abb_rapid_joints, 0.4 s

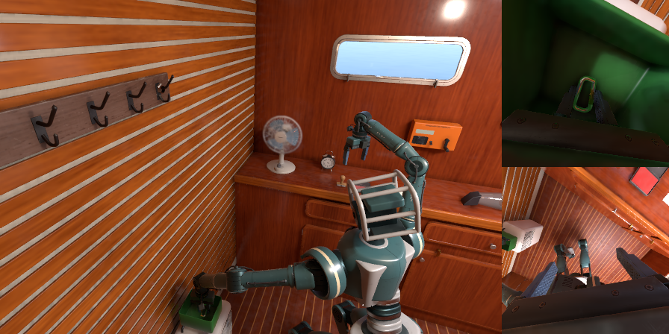R joints 167 17 -147 61 -24 115 -160, 387 -229 1224, 0 0 -100, 0 -100 0, 110. L joints 66 56 -115 44 -65 51 -50, 433 569 523, -1 1 -100, 54 84 0, 34. Torso joints 225. Camera -468 771 1801, 79 -40 -46, -44 -90 1
T_ROB_R: MoveAbsJ [166.6,17.4,-146.8,60.5,-24.2,115.2,-160.1], vmax, fine, tool0;
T_ROB_R: g_MoveTo 110.0;
T_ROB_L: MoveAbsJ [66.1,56.2,-114.7,44.3,-64.9,50.7,-50.2], vmax, fine, tool0;
T_ROB_L: g_MoveTo 33.7;
Set_torso [225.5];

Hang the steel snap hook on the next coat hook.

T_ROB_R: MoveAbsJ [166.5,17.3,-146.8,60.1,-24.2,115.5,-160.2], vmax, fine, tool0;
T_ROB_L: MoveAbsJ [79.4,64.5,-120.1,58.0,-71.2,55.2,-43.6], vmax, fine, tool0;
T_ROB_L: g_MoveTo 18.8;
Set_torso [224.2];
